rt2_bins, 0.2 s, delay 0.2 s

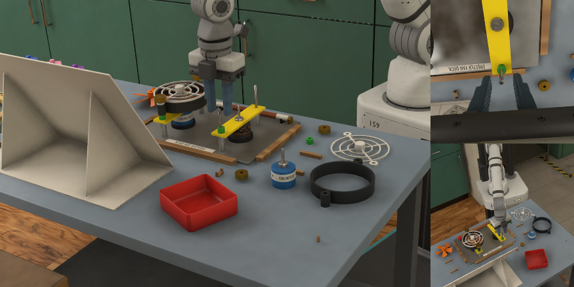R 590 -135 112, 1 0 -100, -23 97 0, 30. Base. Camera 1481 894 699, -58 -68 -44, -74 67 -7

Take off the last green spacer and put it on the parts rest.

0 128 128 117 128 128 128 185 128 128 128
